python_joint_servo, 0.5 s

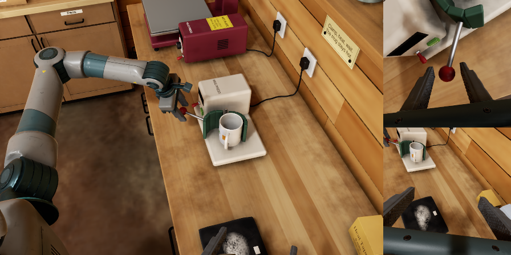R joints 77 33 -35 132 -104 90 28, 542 -46 1233, 52 65 -56, 82 -55 12, 128. L joints 126 87 -125 117 -108 80 8, 520 583 979, 32 20 -92, -34 -89 -31, 52. Torso joints 686. Camera 383 -273 1889, 12 64 -76, 97 -23 -4
right.servo_j([1.349, 0.576, -0.619, 2.305, -1.813, 1.565, 0.491])
right.gripper.move(0.128)
left.servo_j([2.207, 1.512, -2.182, 2.034, -1.877, 1.390, 0.137])
left.gripper.move(0.052)
torso.move(0.686)

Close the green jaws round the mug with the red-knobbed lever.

left.servo_j([2.204, 1.516, -2.182, 2.040, -1.887, 1.386, 0.140])
left.gripper.move(0.022)
